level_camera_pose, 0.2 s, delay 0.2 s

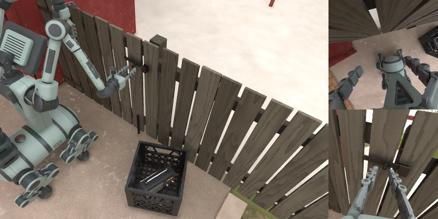R -150 907 1022, 42 17 89, 91 0 -42, 34. L -530 833 1239, 0 100 0, 82 0 -58, 116. Camera 1663, 4 77 63, 100 -5 0
R462727506542517589591500458034 L367708560500600500582500442116

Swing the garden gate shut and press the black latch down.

R466727487531517594595500469040
